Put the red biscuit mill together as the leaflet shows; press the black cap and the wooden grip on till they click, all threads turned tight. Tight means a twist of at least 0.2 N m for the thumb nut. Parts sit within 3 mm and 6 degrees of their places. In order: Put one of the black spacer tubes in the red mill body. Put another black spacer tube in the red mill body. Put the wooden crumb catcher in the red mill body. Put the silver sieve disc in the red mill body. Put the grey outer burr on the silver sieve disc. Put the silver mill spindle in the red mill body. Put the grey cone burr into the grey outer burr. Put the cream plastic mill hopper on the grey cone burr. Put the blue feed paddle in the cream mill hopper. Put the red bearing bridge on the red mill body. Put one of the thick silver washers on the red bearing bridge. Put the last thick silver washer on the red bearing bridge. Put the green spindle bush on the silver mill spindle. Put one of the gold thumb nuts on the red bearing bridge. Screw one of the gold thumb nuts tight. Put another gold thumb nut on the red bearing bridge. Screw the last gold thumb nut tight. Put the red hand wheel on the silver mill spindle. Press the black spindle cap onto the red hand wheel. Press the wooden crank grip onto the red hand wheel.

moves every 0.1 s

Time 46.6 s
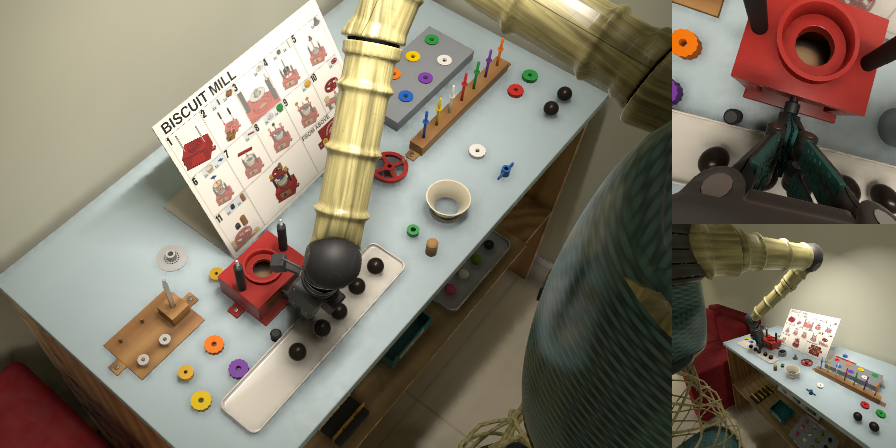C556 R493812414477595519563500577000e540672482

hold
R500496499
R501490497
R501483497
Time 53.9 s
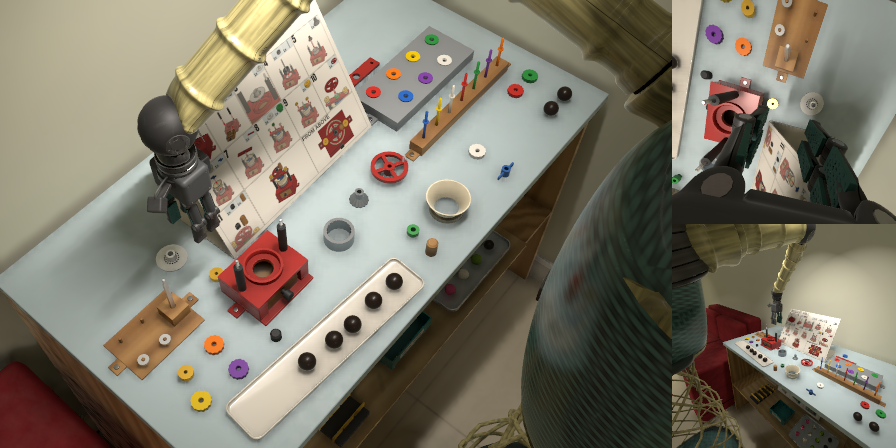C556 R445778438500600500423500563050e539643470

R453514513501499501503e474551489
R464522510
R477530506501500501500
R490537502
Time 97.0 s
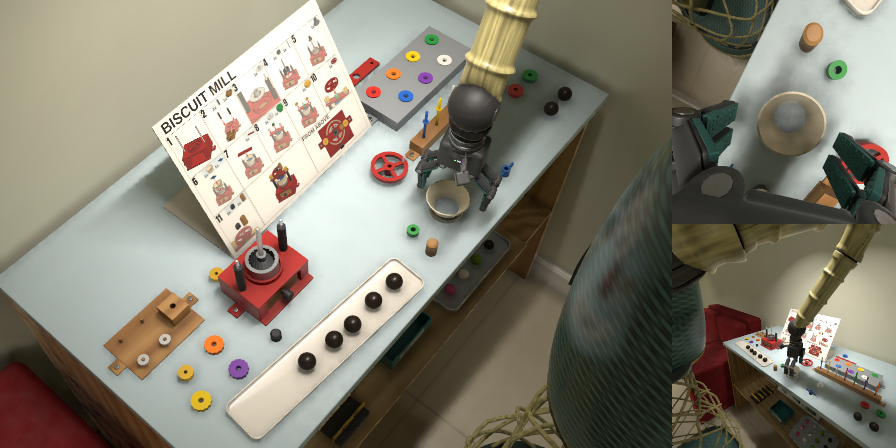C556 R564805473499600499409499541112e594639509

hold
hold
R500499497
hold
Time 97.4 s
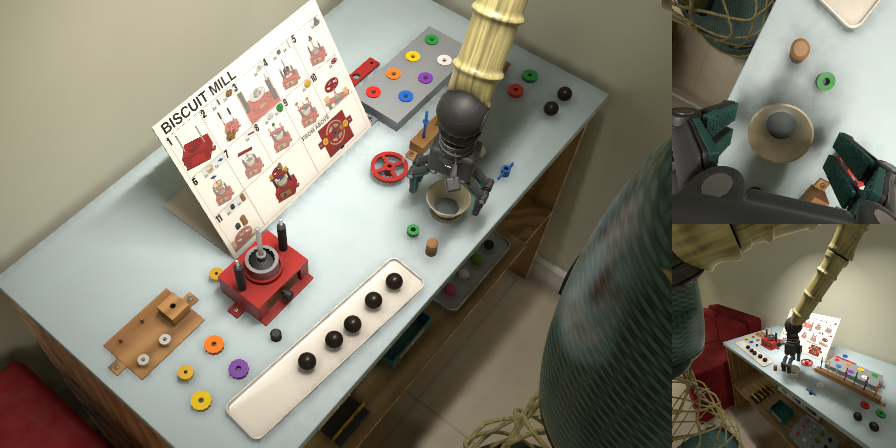C556 R560804470500600501409500541112e591639508

hold
hold
hold
hold
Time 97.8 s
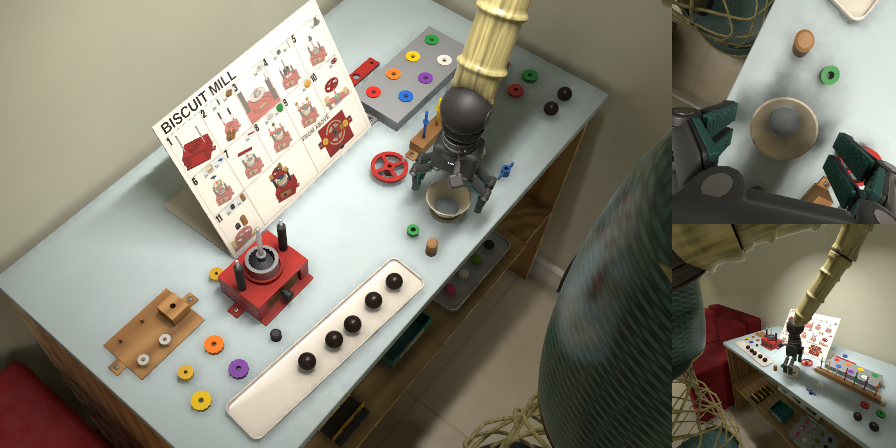C556 R562805472499600500409500541112e594639509

hold
hold
hold
hold
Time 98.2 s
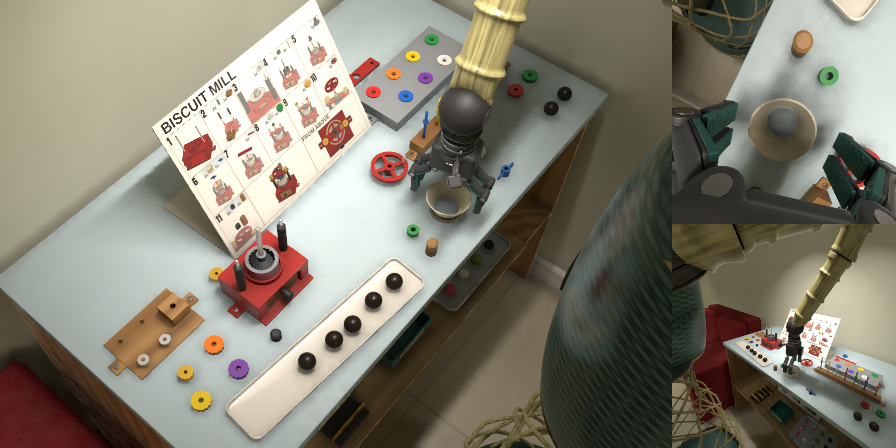C556 R561805472500600500409500541112e592639508

hold
hold
hold
hold
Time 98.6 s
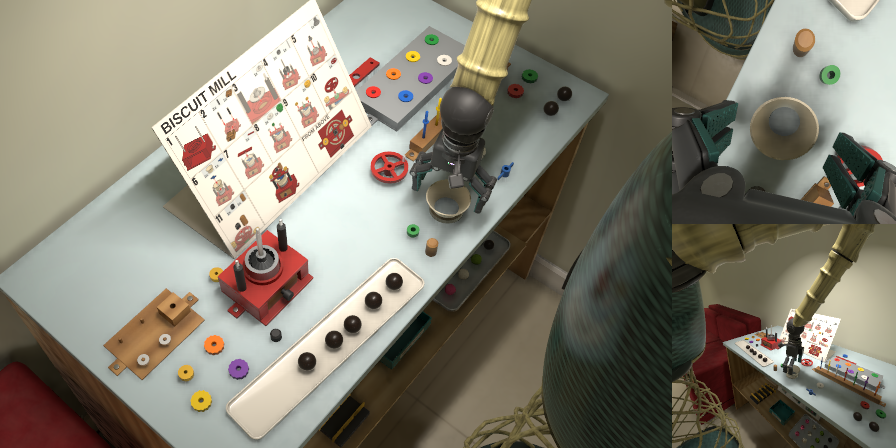C556 R562805472500600500409500541112e592639508

hold
R497501498
hold
hold
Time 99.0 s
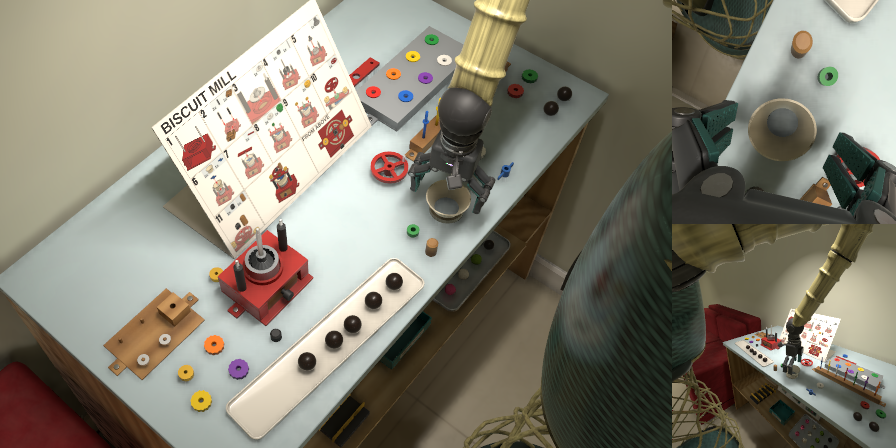C556 R561805472500600500409500541112e591639508

hold
hold
hold
hold
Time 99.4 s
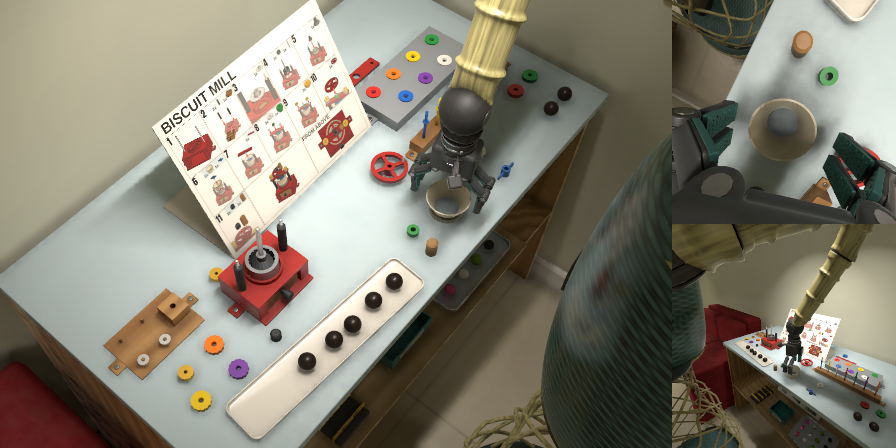C556 R561805471500600500409500541112e591639508

hold
hold
R500511498500500500492
R501519498
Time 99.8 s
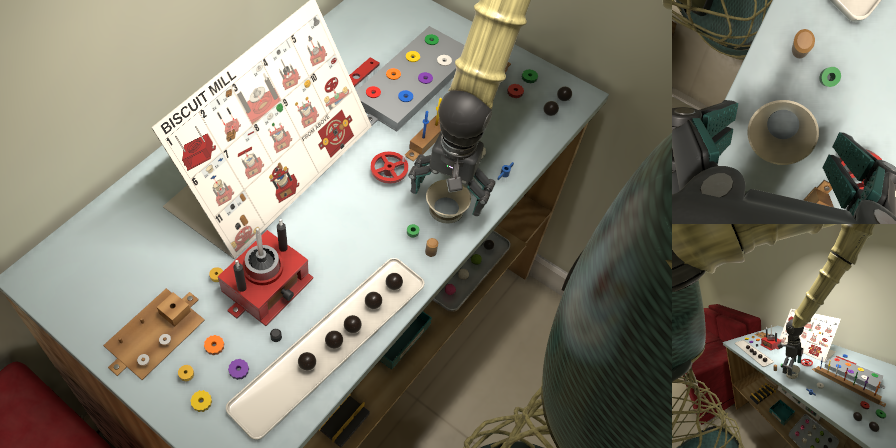C556 R561807471500600500409500541111e591640508

R501515500
hold
hold
hold
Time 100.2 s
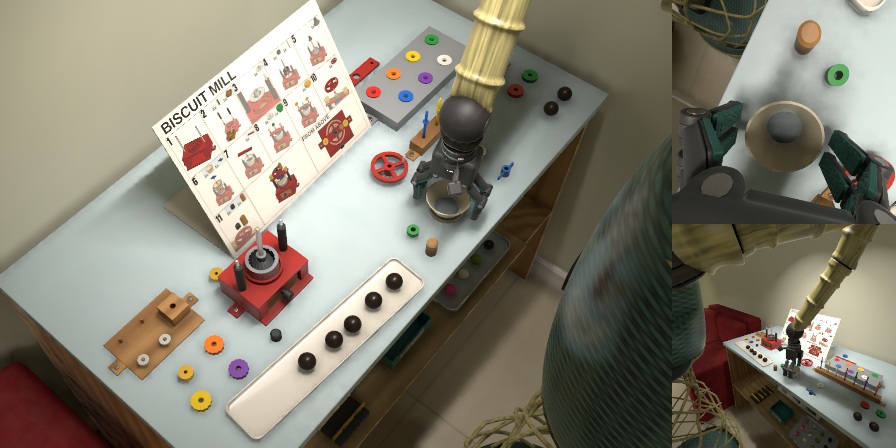C556 R562810471500600500409500541104e591644510

hold
hold
hold
hold
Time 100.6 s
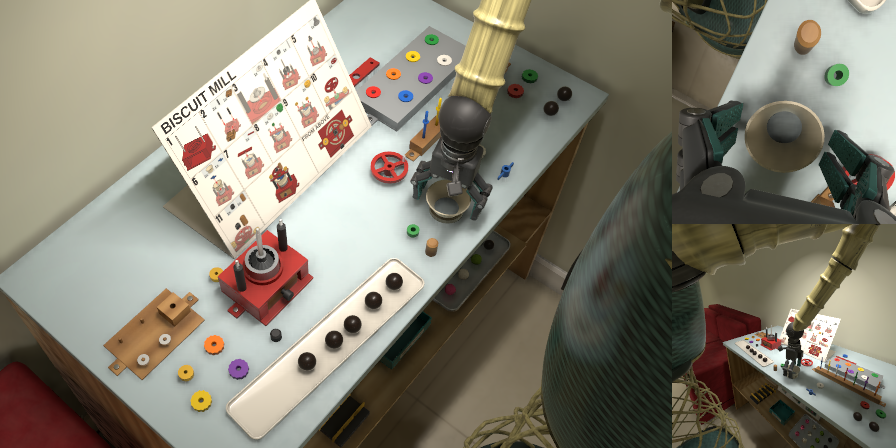C556 R562810472500600500409500541104e591644510

R499501498500500500460
R499501499500500500460
R499501499500500500460
R500501499500500500460
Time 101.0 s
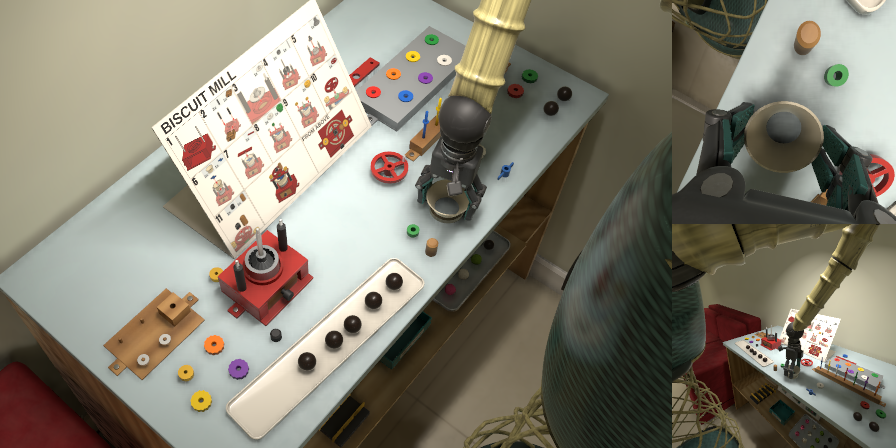C556 R562810471500600500409500541083e591644510

R500499499500500500490
R499487499500500500490
R498474498501500500490
R495465496e517463491
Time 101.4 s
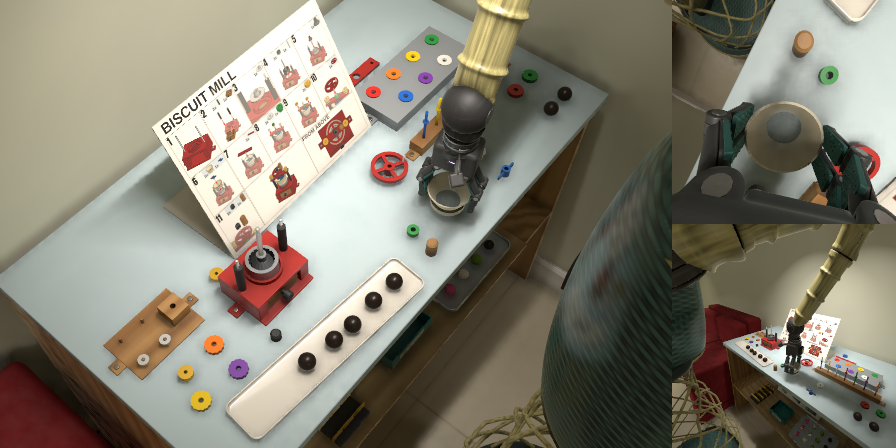C556 R562802471499600500409499541083e592638508

R491463493e512460486
R479468489e499464482
R467474484e489472480
R458478480e484478480
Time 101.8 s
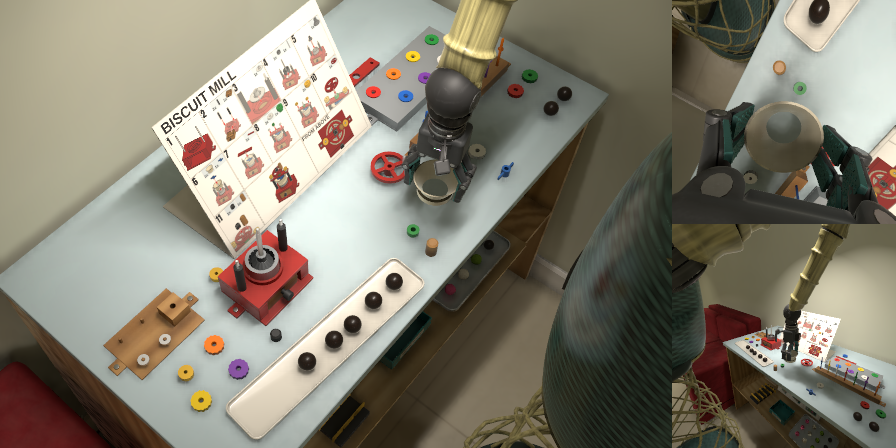C556 R554790468499600501409499541083e586622497

R455480478e488484483
R454481478499500500500
R454481478
R454481479
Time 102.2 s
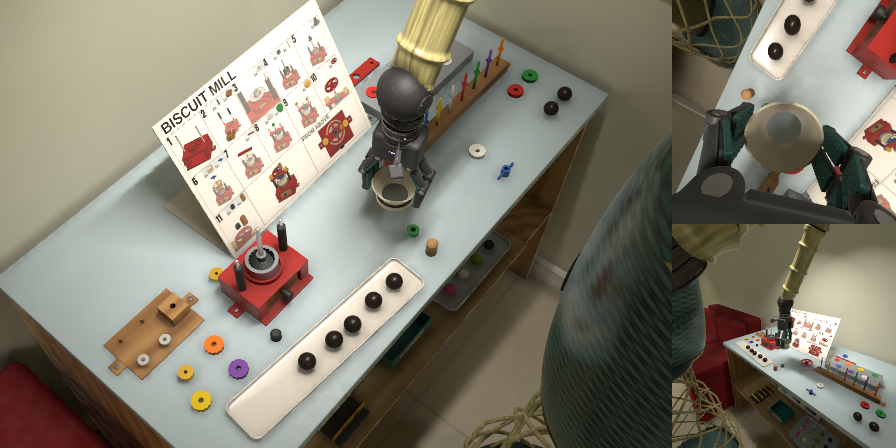C556 R532780457500600500409500541083e573616485

R455481478
R455481478
R454481478
R454481478
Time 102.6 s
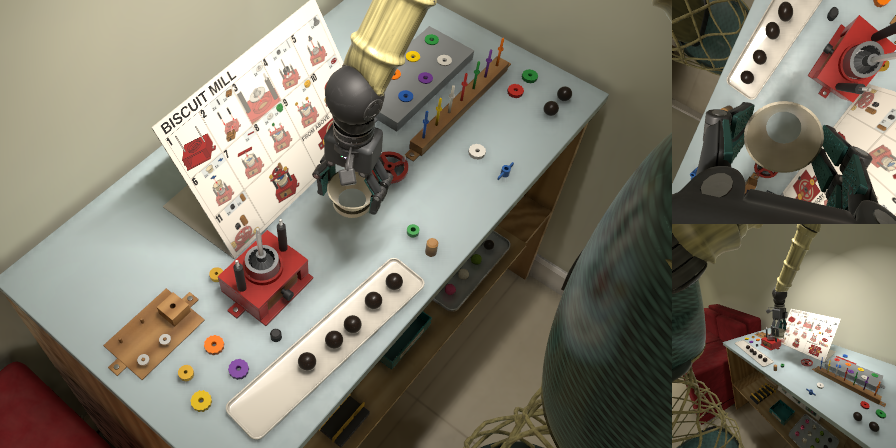C556 R512772447500600500409500541083e567615480

R454481478e504502505
R455482478e502502504
R455483478e502504505
R455486479e500506504
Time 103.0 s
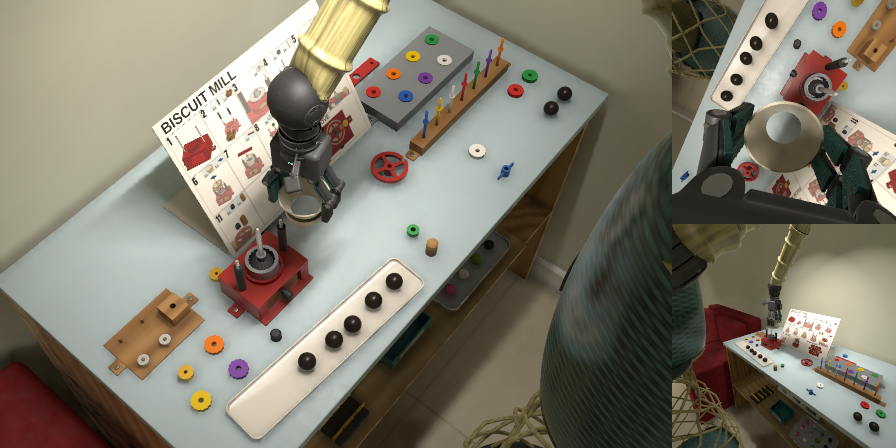C556 R492764438500600500409500541083e559617474

R457490480
R463497481
R470505485
R482516491
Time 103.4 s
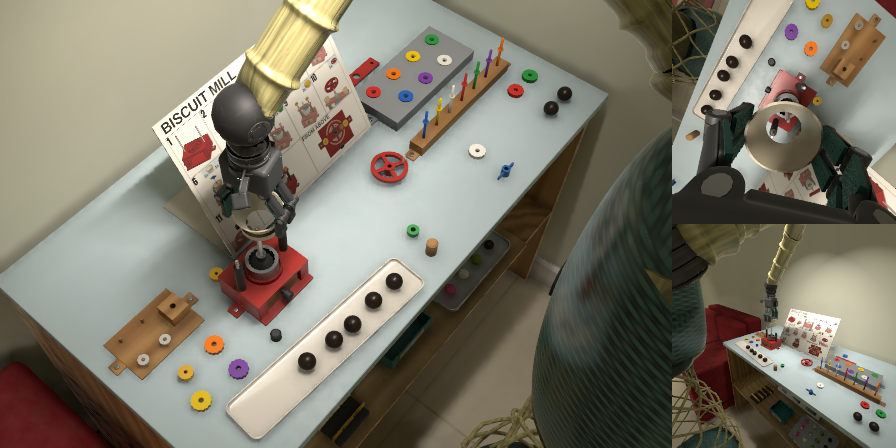C556 R477764431501600500409501541083e551621469

R495527496
R505535500e489524507
R510537502
R511534502
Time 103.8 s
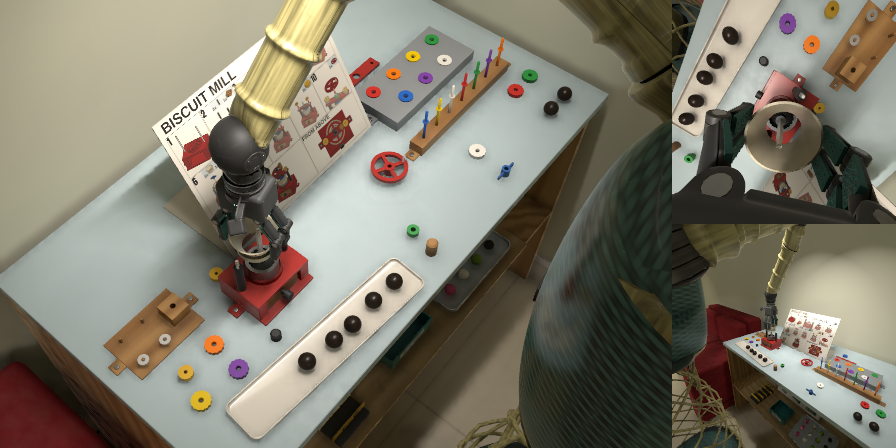C556 R475780430501600500409501541083e545628469

R505530500
R499519497
hold
hold
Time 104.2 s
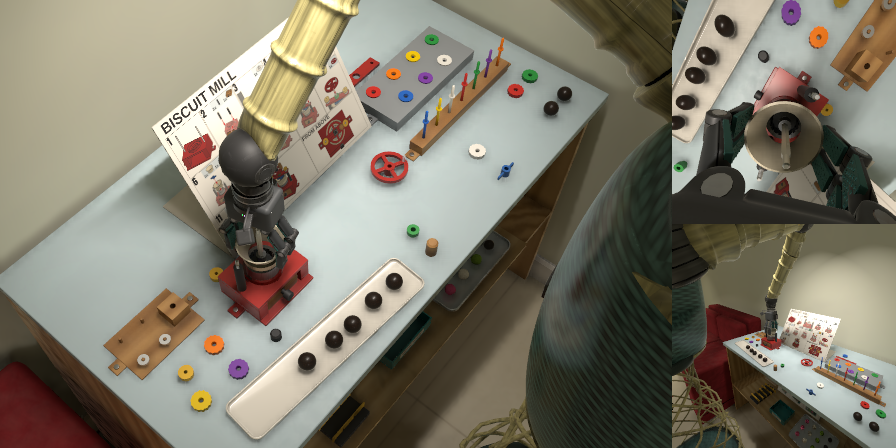C556 R476787430500600500409500541083e541634468

hold
R501500499
hold
R505498501
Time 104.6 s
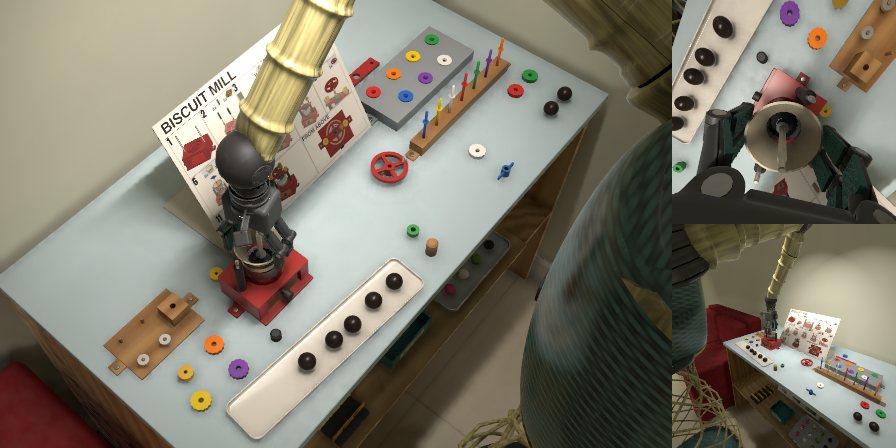C556 R476787430500600500409500541083e542633468

R504498500
R502499499
R501500499
hold
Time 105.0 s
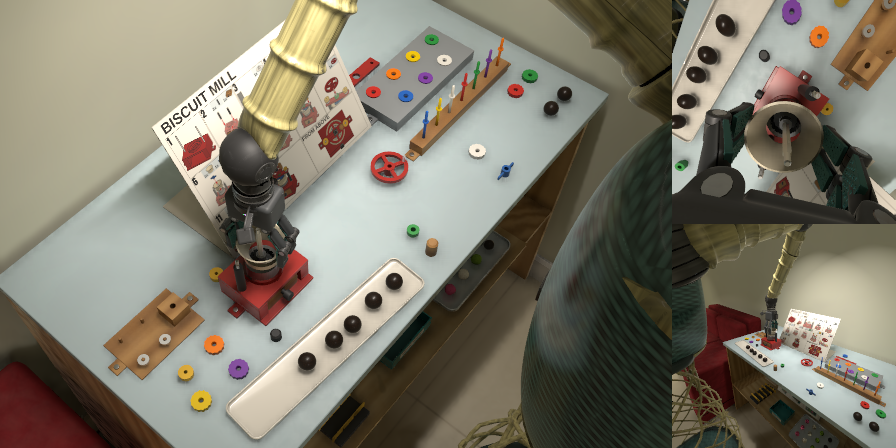C556 R476786430500600500409500541083e543632469

hold
hold
hold
hold
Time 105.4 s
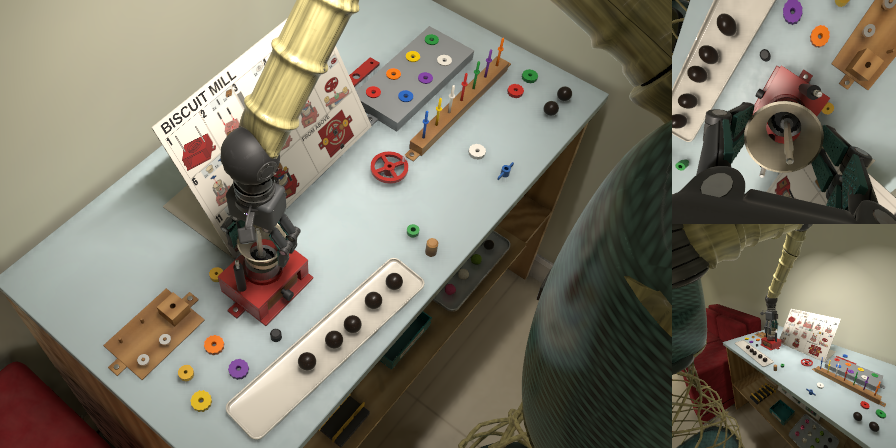C556 R477786431500600500409500541083e543632469

hold
hold
hold
hold
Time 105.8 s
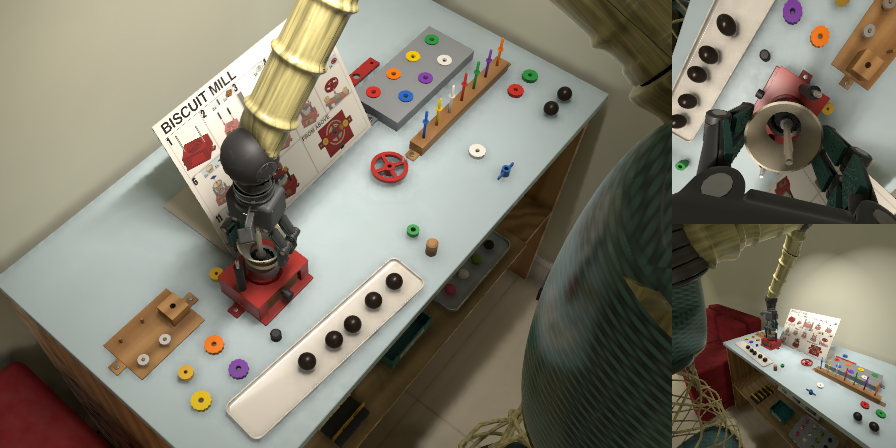C556 R477786431500600500409500541083e543632469

R500501498
R499501497
R498502496
R498501497
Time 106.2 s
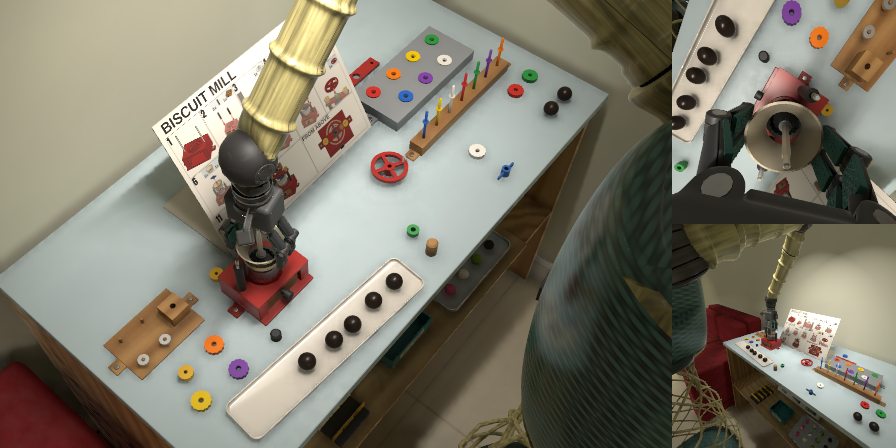C556 R476787430500600500409500541083e542633469

hold
hold
hold
R500504498
R500507498
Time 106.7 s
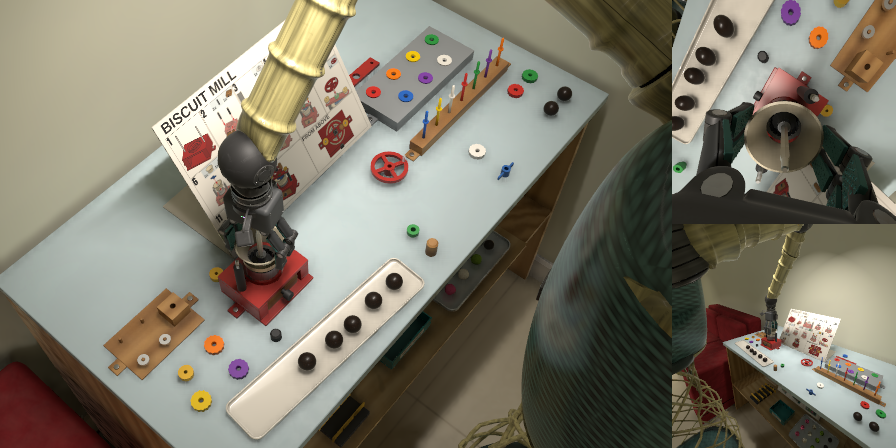C556 R476788430500600500409500541083e542633469

R500508498
R500507498
R501507498e494516502
R501507498e494517502
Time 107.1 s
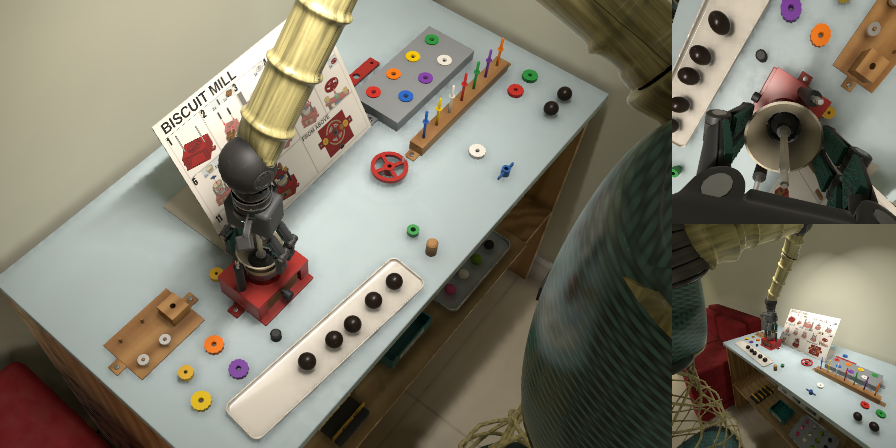C556 R476790430500600499409500541083e540635468

Re496517505
hold
R501502499
hold
R501503499501500500514
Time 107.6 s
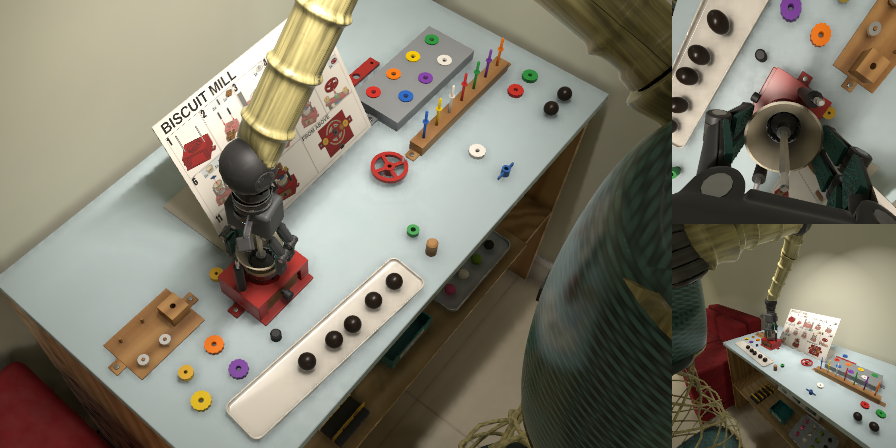C556 R476791430500600500409500541083e540635467

hold
hold
R500500498
R501497498
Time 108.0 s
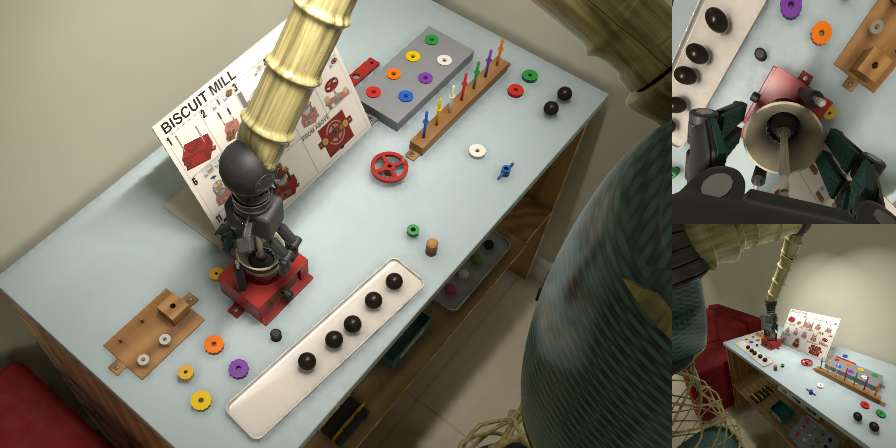C556 R476792430500600500409500541097e539635466

R501487498
R500474498
R500460498
R502453499500500500497
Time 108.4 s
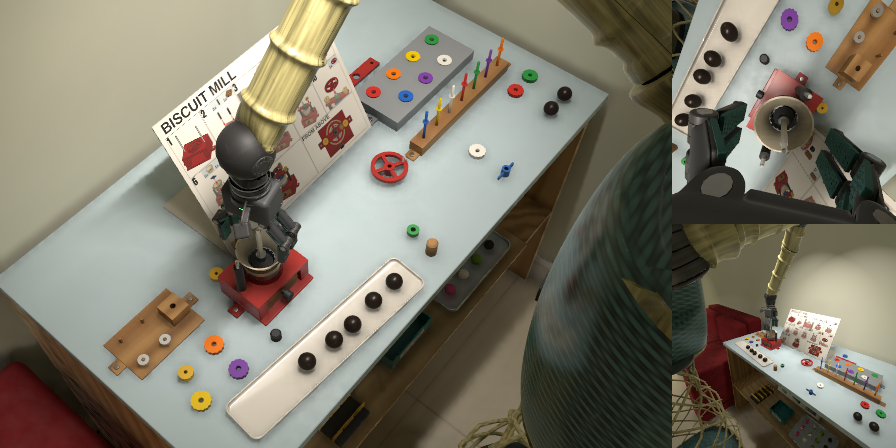C556 R476778430499600500409499541097e544628468

R509459503500501500500e521488516
R518473508500502500493e519492516
R529491514500503499500e518498518
R538504519500504499495e517503520
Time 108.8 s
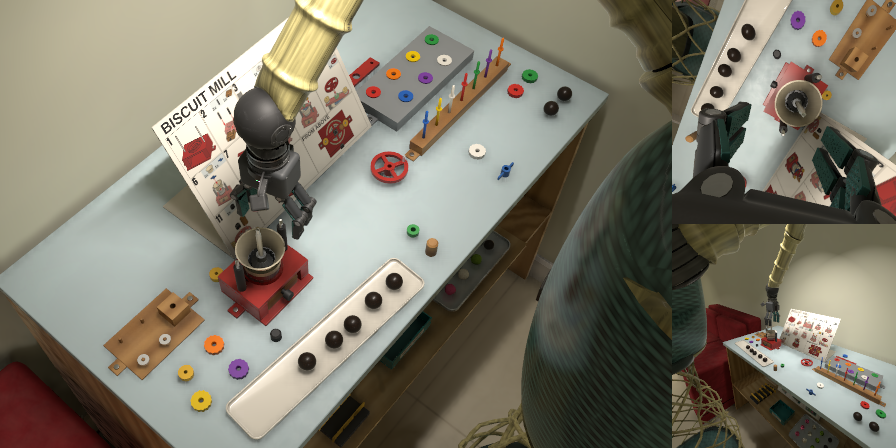C556 R483769434500600500410499543089e555618472

R544511522500504500500e517505521
R547513524500504500494e518506521
R548514524500504500500e517507520
R547514523500504499494
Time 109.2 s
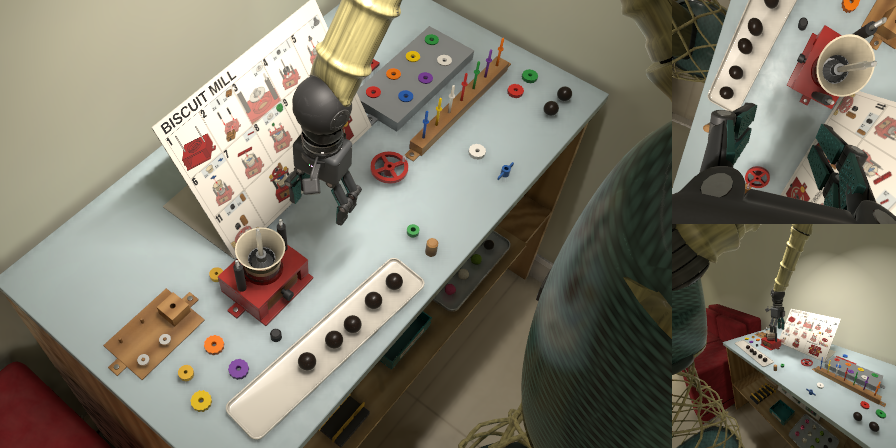C556 R505775446499600499413500549074e564615477

R547514523501504499500
R547514524501504500495
R548514524501504500500e515508517
R548515523501505499494e514509517
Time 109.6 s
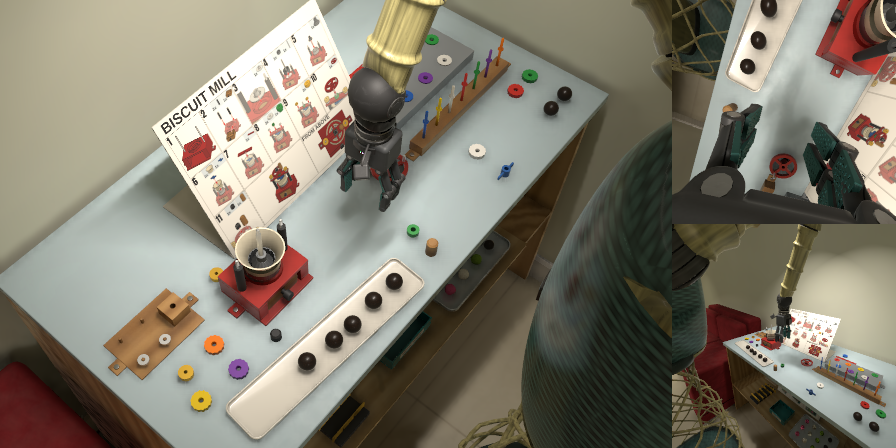C556 R526780457499600499416500555063e572612482

R548515523501505499500e515511519
R547515523501504500495
R548515523501504500500
R548515522501504499500
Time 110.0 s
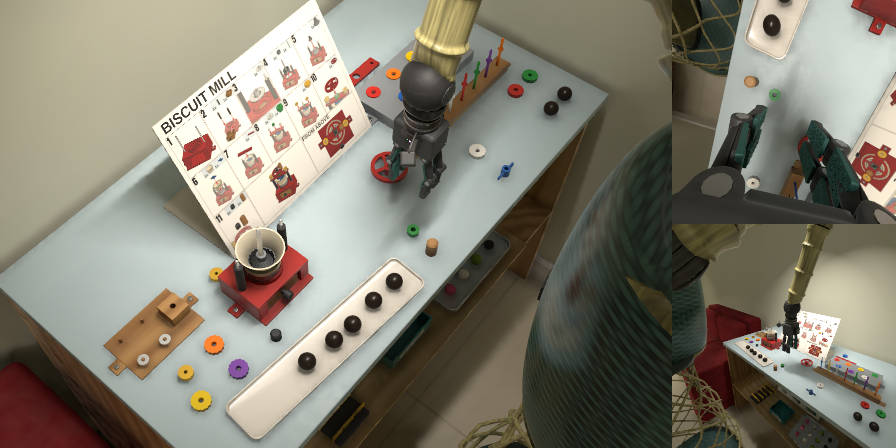C556 R546786468499600500420500560054e580613488

R548515522501504499500
R548515523500504499500
R548515523500505499500
R548514522501505499497
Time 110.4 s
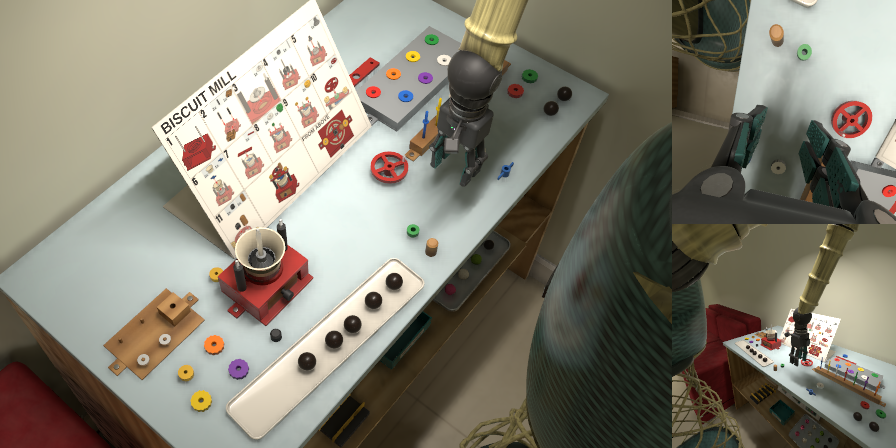C556 R566792480499600499424500565054e598619501

R547514521501504499500
R544514521501504499500
R540515520501504499500e537516516
R534517516501504499500
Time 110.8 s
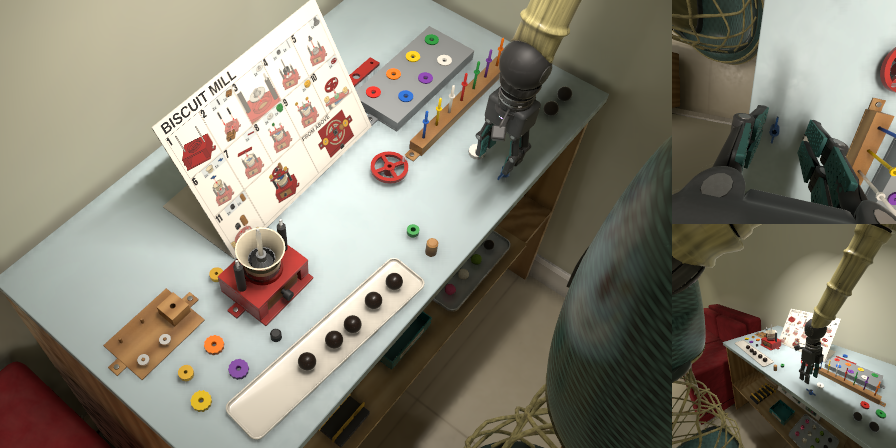C556 R588798491498600499429499570051e616625509

R520518508501503498500
R509517501
R502510497
hold
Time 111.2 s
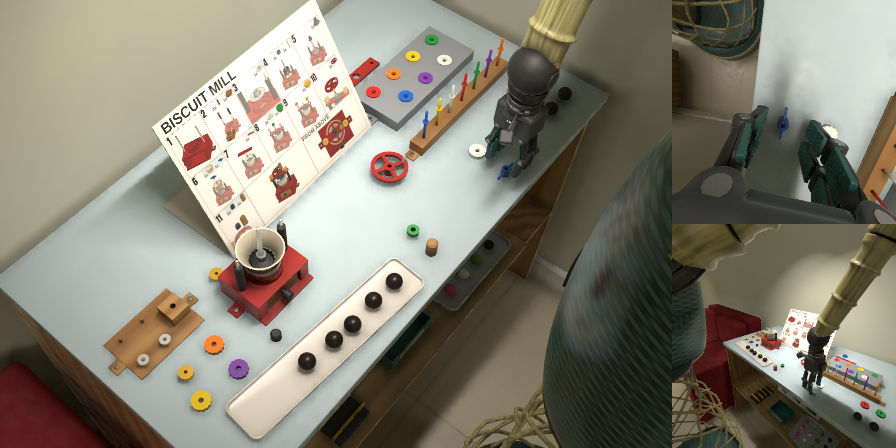C556 R592804493500600500430500571051e623632513

hold
R501504501
hold
hold
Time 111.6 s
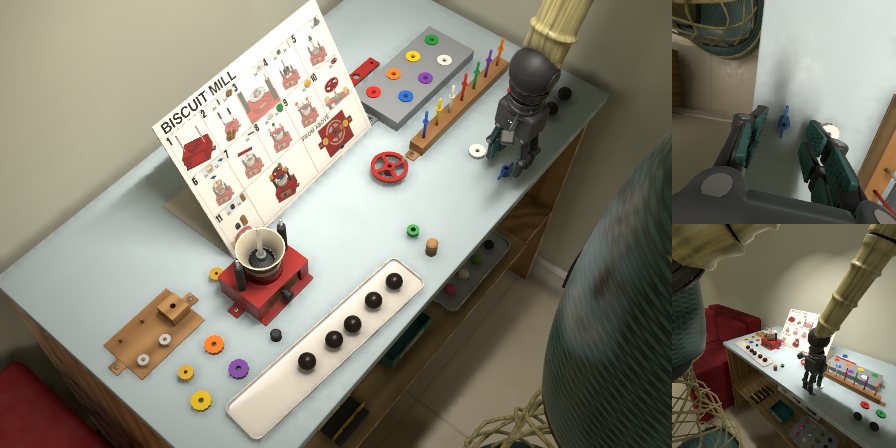C556 R593804494500600500430500571051e624632513

hold
hold
hold
hold
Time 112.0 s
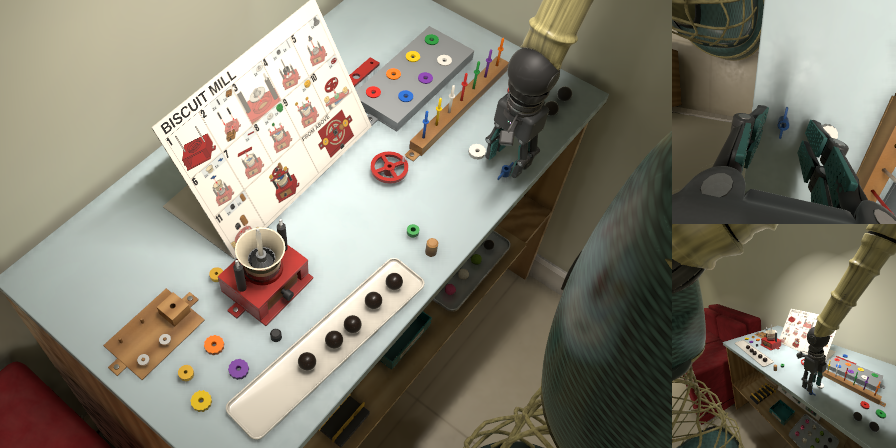C556 R592804493500600500430500571051e624632513

hold
hold
hold
hold
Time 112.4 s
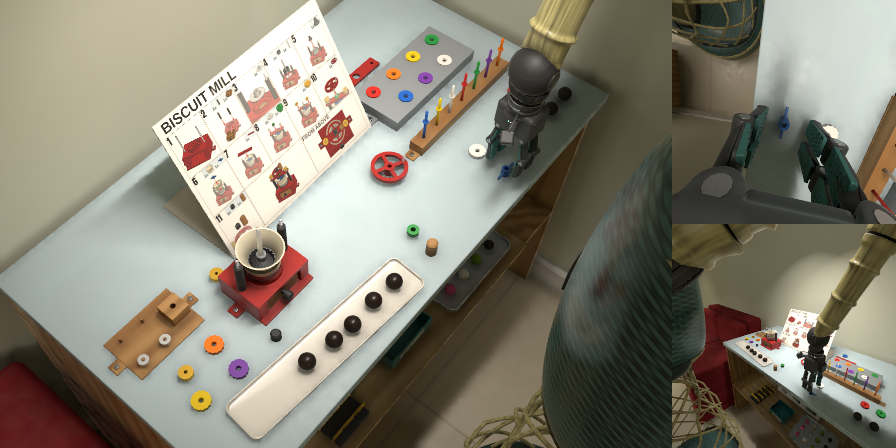C556 R592804493500600500430500571051e624632513

hold
hold
hold
R500509498500497500482
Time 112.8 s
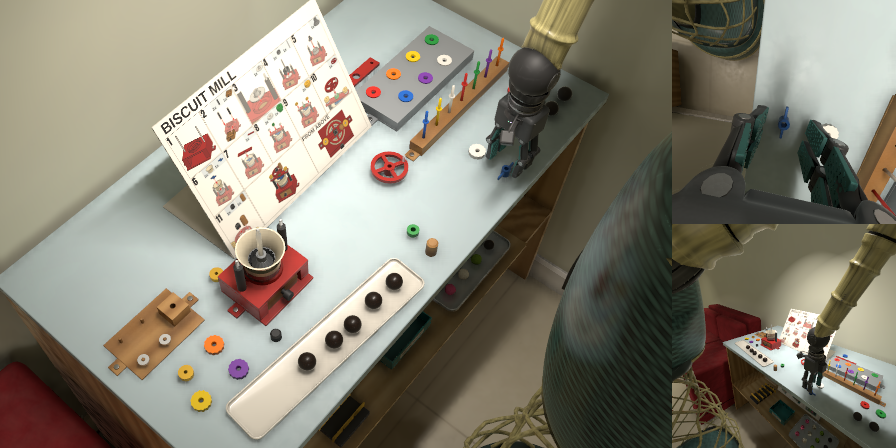C556 R592804493500600500429500571051e624632513

R501518499500494500479
R502522499500495500500
R501521499
R500513498500499500500
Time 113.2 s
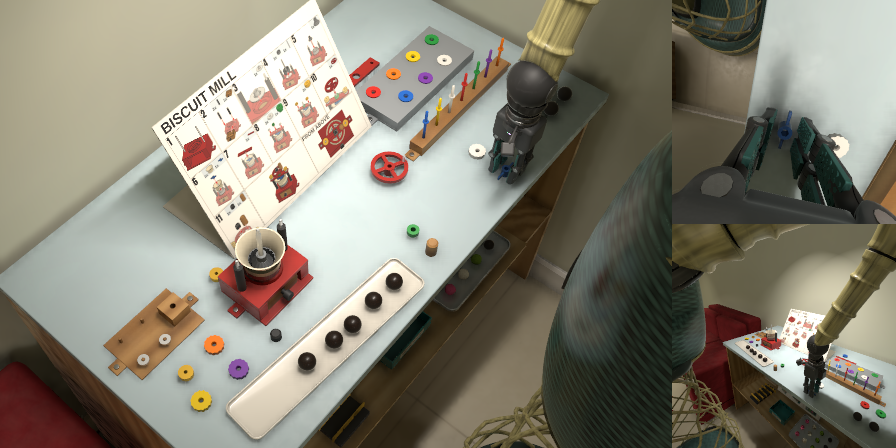C556 R593812494500600500426500567030e624640516

hold
R499501498
hold
hold
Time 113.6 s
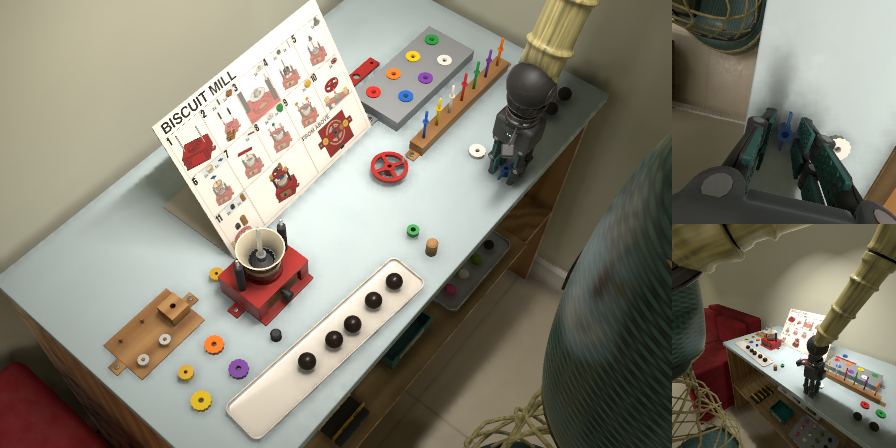C556 R593813494500600500425500566030e624641517

hold
R498501498
hold
R498502498
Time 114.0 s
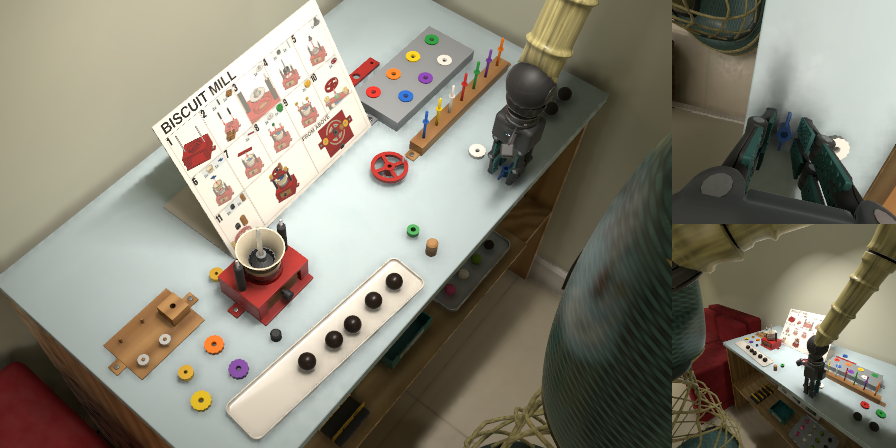C556 R593813494500600500425500566030e624641517

hold
hold
hold
R500501498500500500470
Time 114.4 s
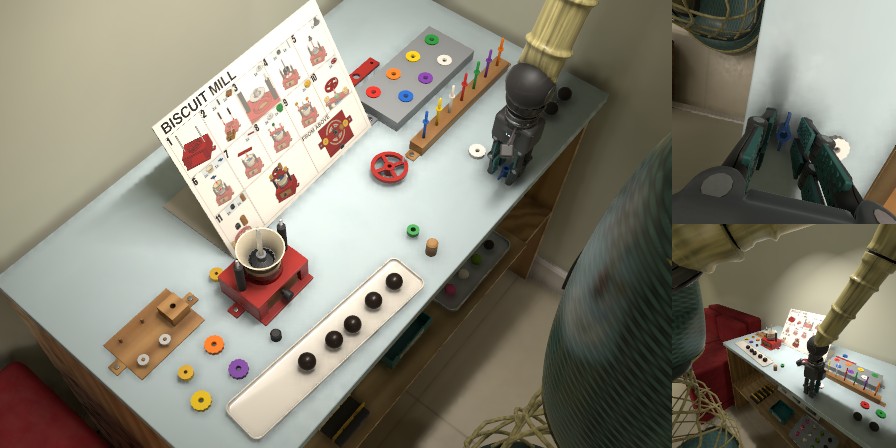C556 R593813494500600500425500566030e624642517

hold
hold
hold
hold
hold
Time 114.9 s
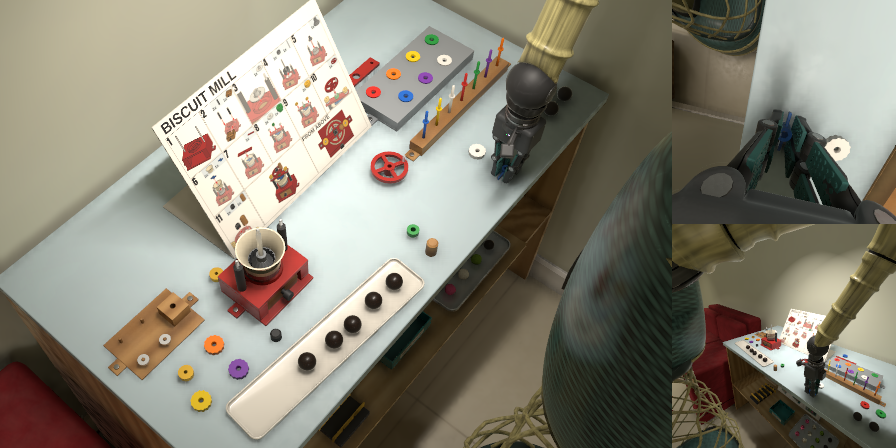C556 R593813494499600500425500566014e624642517

R499494498
R499480498
R497469497
R493464494500499499500e486460480
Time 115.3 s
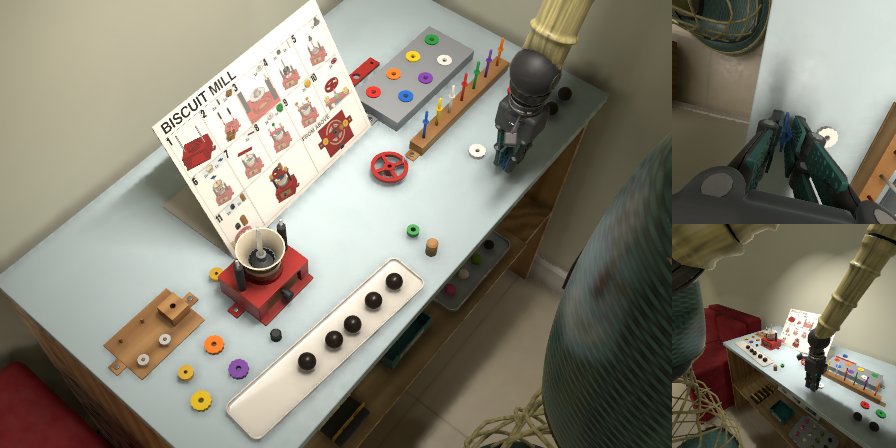C556 R592803494499600500425499566013e623632513

R488469492500494499500e475465479
R483480490500487499500e463474480
R478488487500482499500e458483482
R475492485500481500500e459489483
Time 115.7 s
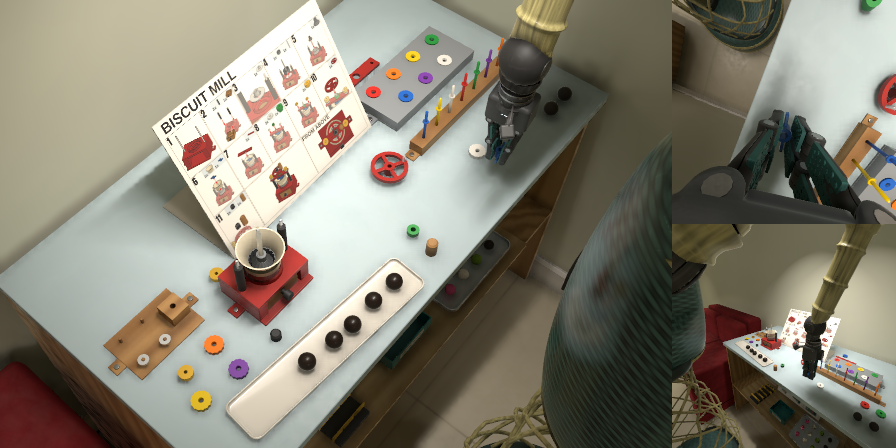C556 R585794490500600500413500549013e608619503

R474493485500481500500e462491484
R475493485500481500500
R474494486500481500500
R474494486499481500500
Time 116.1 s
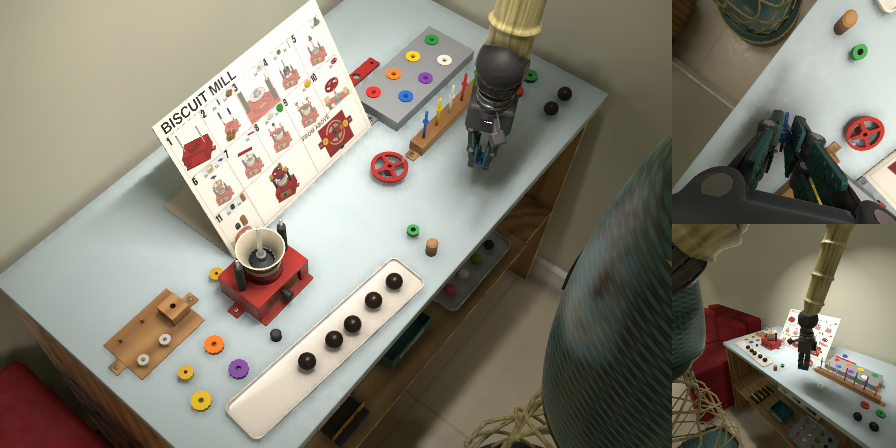C556 R575791484500600500403500523013e588614493

R474493486500481500500
R473493485500481500500
R474493486500481500500
R474493486500481501500
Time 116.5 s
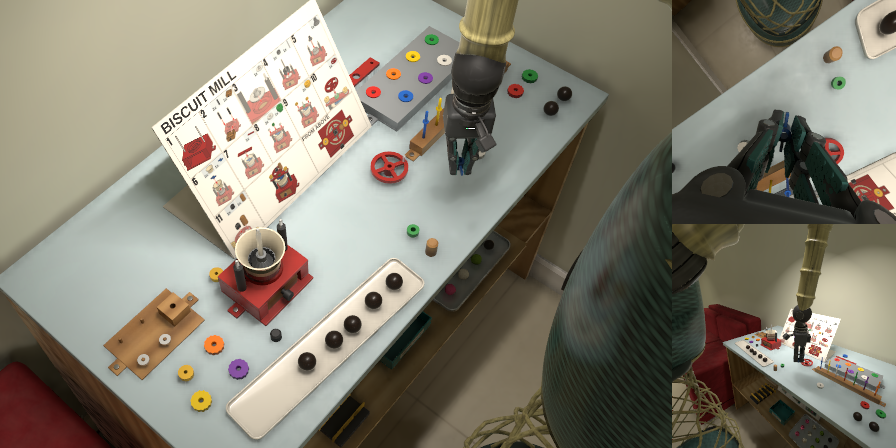C556 R564788478500600500400500494013e569609477

R473493486500481501500
R474493487500481500500
R474493487500481500500
R474493485500481500500
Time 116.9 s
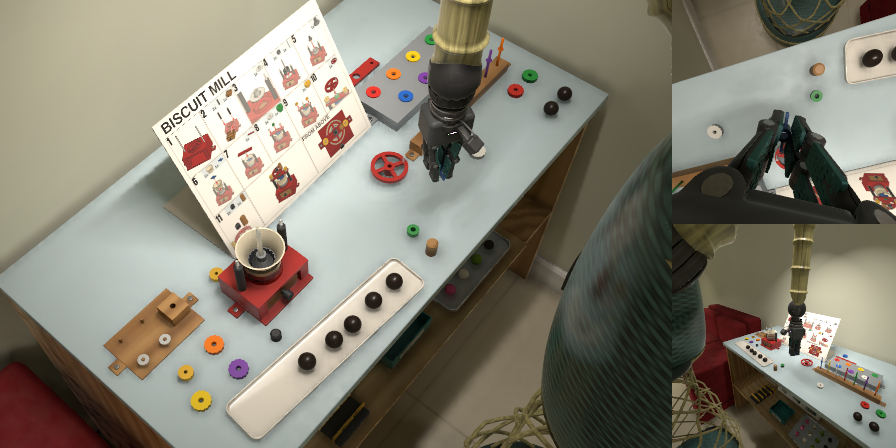C556 R553785472500600500406500465013e556606462

R474493486500482500500
R474492487500482501500
R474492487500481501500
R476493486500481500500
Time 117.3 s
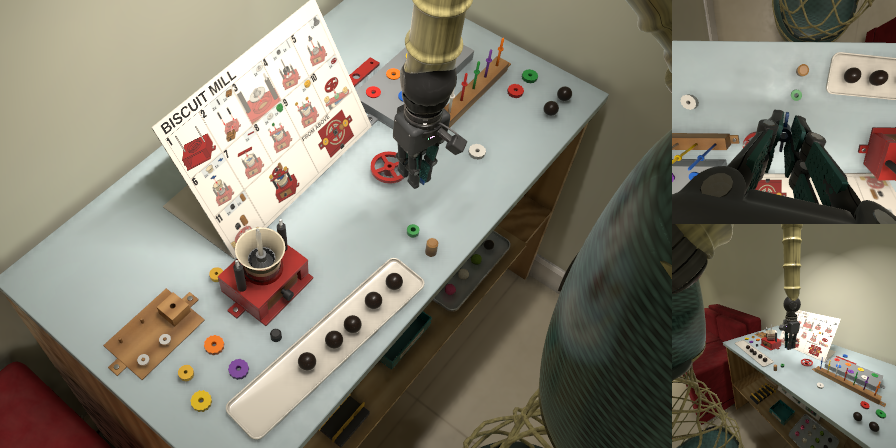C556 R542782466500600500420500441013e548604448

R476493486500481500500
R475492486500481501500
R477492487500482501500
R480493488500483500500
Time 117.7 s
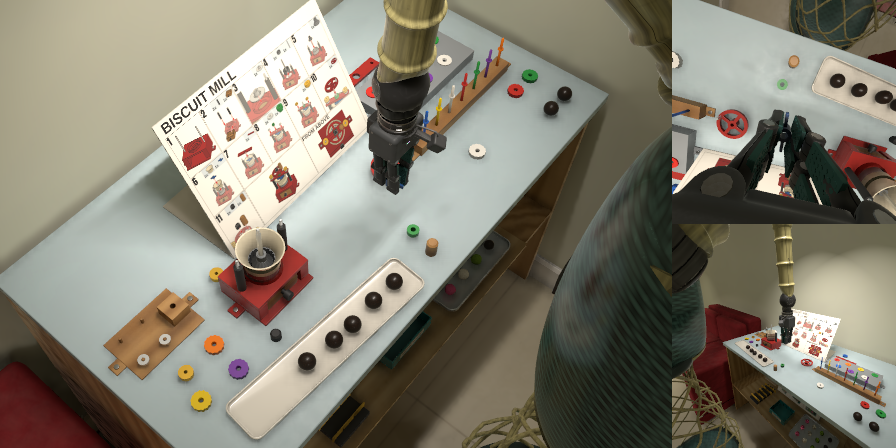C556 R531779460500600500439500421013e544603437

R481494488499483500500
R480493487499483501500e498501497
R480492487500482501500e496501493
R482492487500481501500
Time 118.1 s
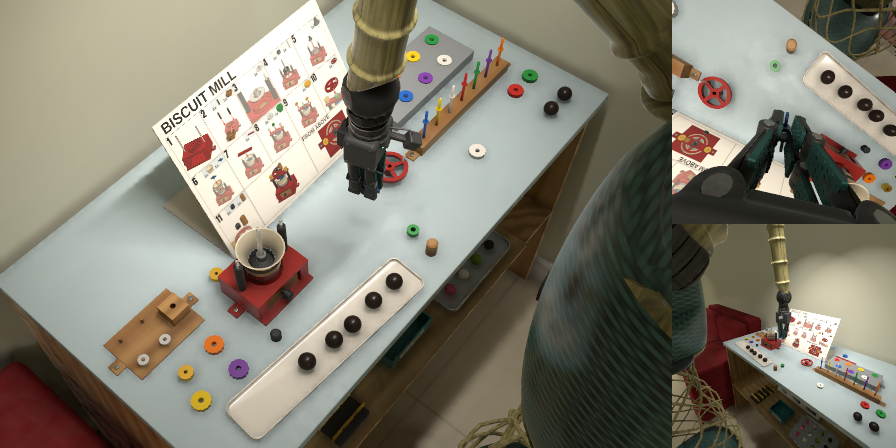C556 R520776454501600500463501407013e543601430

R484492488500481501500
R483492488499481501500e492506492
R479492487499481501500e493506496
R475493485500481500500e493507499
